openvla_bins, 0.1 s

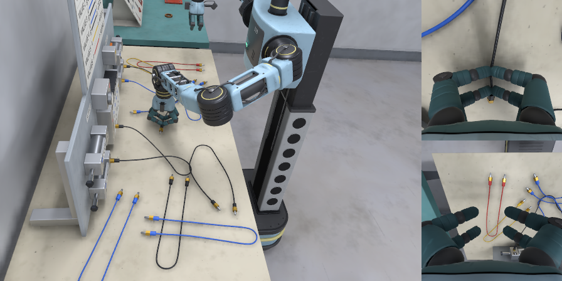R -73 -513 1590, -10 76 65, 12 65 -75, 35, tips 19 -26 110, 19 26 110, -19 26 110, -19 -26 110. L -185 -65 1338, -11 75 65, 99 11 4, 0, tips 19 5 110, 19 -7 111, -19 -7 110, -19 6 110. Base. Camera 842, 11 -75 -65

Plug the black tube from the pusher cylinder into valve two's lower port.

128 128 128 128 128 128 81 128 128 128 128 128 128 128 128 128 128 128 128 128 119 117 126 141 140 1 128 127 127 128 129 127 128 129 126 128 127 126 128 128 128
